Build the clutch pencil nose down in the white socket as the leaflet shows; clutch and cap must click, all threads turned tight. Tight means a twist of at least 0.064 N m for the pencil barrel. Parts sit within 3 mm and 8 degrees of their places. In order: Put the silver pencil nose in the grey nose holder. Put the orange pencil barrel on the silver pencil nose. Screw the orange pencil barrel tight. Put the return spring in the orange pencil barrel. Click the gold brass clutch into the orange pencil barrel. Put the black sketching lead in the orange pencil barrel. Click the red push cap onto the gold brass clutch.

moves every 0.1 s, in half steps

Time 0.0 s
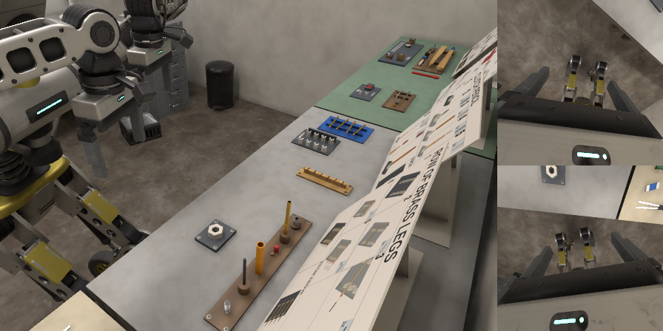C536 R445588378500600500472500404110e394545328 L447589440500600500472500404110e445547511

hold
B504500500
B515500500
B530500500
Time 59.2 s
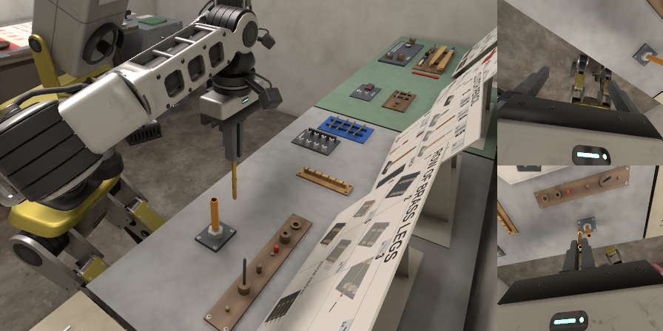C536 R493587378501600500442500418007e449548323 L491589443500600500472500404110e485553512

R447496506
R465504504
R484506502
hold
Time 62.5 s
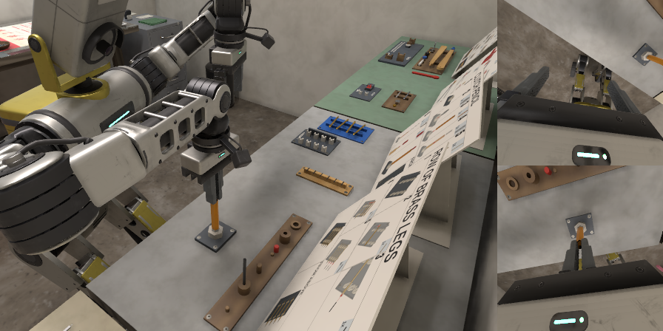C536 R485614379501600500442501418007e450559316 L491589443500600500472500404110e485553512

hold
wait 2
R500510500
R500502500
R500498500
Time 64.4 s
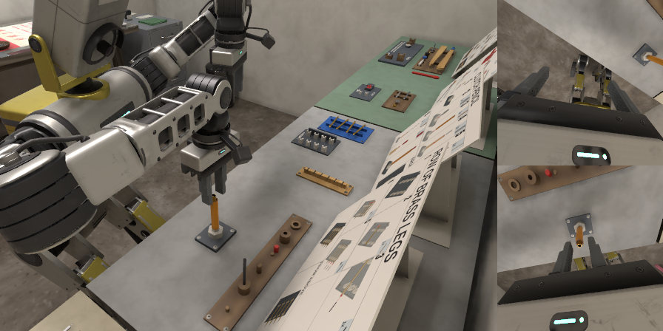C536 R486611378501600500442500418030e449558316 L491589443500600500472500404110e485553512

R521480452e481502481
R531492432e477514472
R537502419e477520470
R540514416e479522471
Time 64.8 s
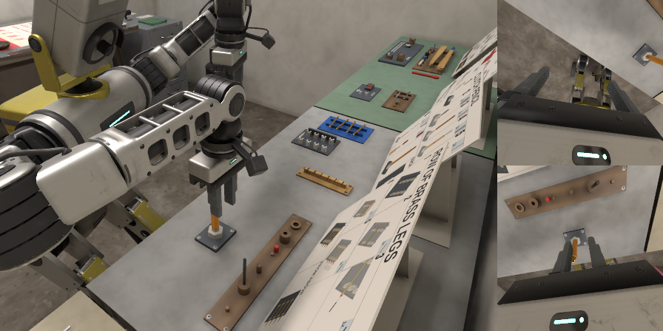C536 R492609364500600500442500418030e444560310 L491589443500600500472500404110e485553512

R538520416
R533524427
R529524439
R521522457
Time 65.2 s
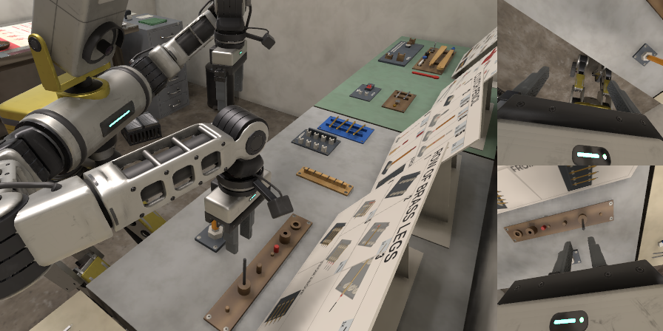C536 R499614349500600500442500418030e441565306 L491589443500600500472500404110e485553512

R513518472
R506510487
hold
hold
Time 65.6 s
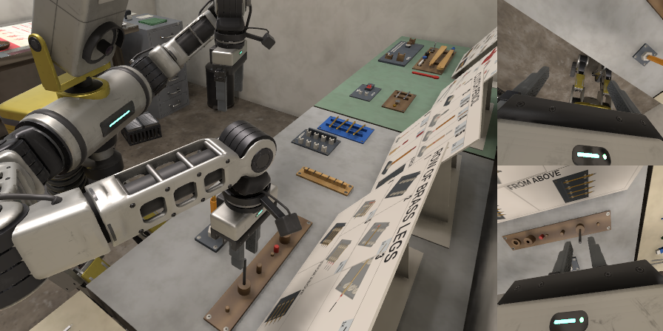C536 R501616345500600500442500418030e441566305 L491589443500600500472500404110e485553512

R500510500
R500518500
R500518500
R500514500
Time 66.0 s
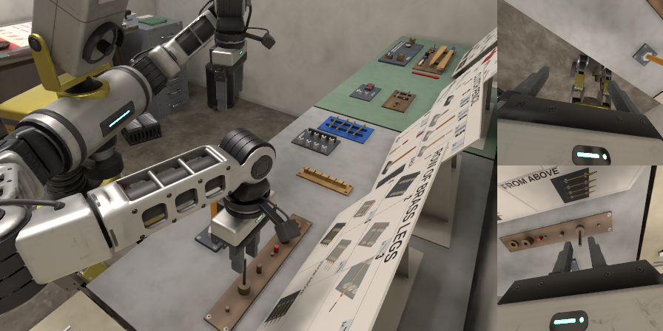C536 R501619345500600500442500418030e441568305 L491589443500600500472500404110e485553512

R500508500
hold
hold
R500500500501500502470
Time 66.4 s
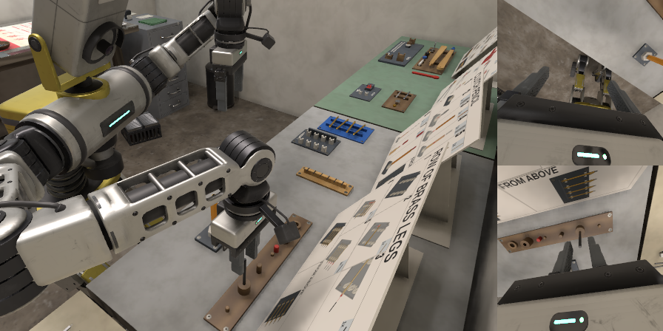C536 R501620345500600500442500418025e441568305 L491589443500600500472500404110e485553512

hold
R501500502500500500500
hold
R500492500
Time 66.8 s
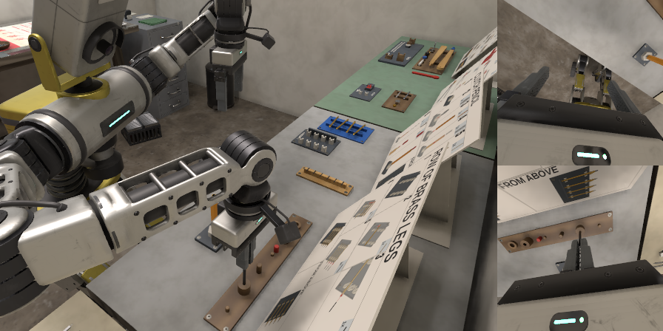C536 R501620345500600500442500418004e441568305 L491589443500600500472500404110e485553512

R500478500
R499458503
R496440508
R490430520e499464515
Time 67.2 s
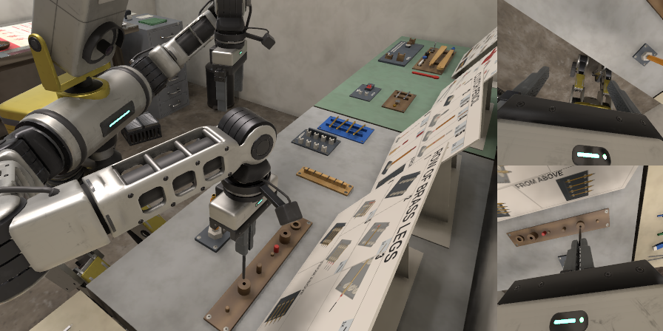C536 R500612345500600500442500418004e441565306 L491589443500600500472500404110e485553512

R481426541e501458521
R472432559e506460523
R467442569e509464526
R465452574e510466528
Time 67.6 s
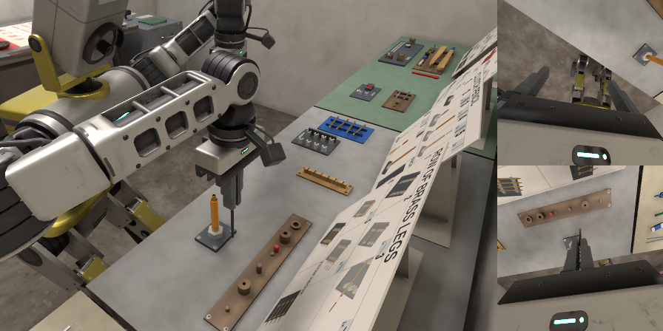C536 R495597357500600500442500418004e442556311 L491589443500600500472500404110e485553512

R464458579e513466531
R466466576e514468533
R467476569e513474531
R473488556e511480526
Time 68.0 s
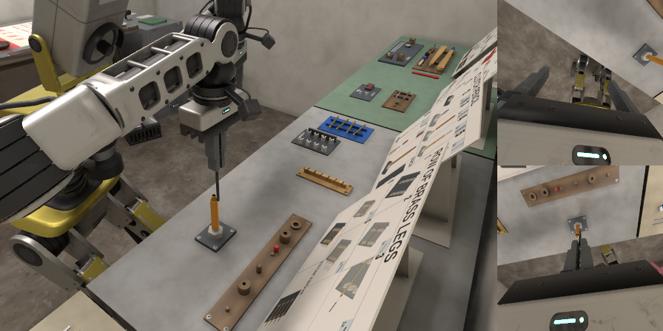C536 R487589375500600500442500418004e444550318 L491589443500600500472500404110e485553512

R483498540
R491502522
R497502510
R499500503
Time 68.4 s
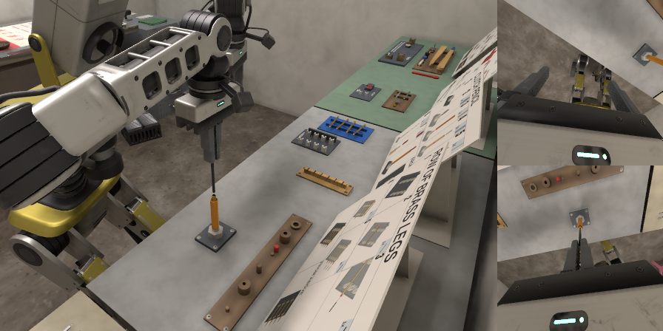C536 R485589379500600500442500418004e446548320 L491589443500600500472500404110e485553512

hold
hold
R499504498
R499508498
R499508498
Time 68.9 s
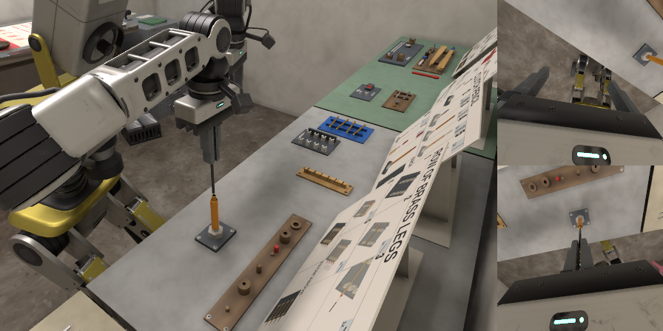C536 R485590379500600500442500418004e446548320 L491589443500600500472500404110e485553512

R500508500
R500508500
R500510500
hold
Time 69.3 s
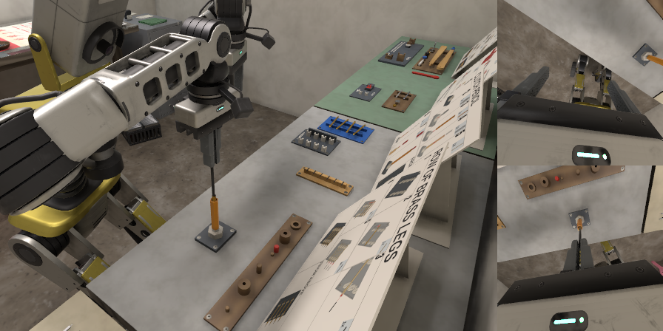C536 R485591379500600500442500418004e446549319 L491589443500600500472500404110e485553512

hold
hold
R502500499
R502492499
R501490504
